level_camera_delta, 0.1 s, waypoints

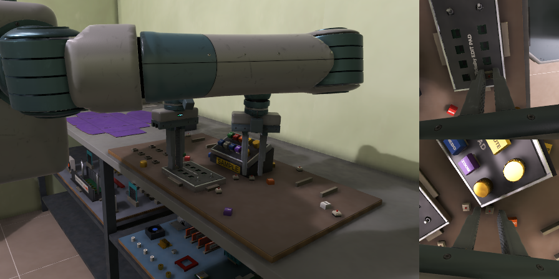R 130 350 908, 0 100 0, 100 0 -4, 32. L -91 351 946, 0 100 1, -79 0 -62, 15. Base. Camera 397, 1 28 96, 100 -3 0

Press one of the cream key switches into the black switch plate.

R501508500500500500500 L499513500500501500493 B500500500
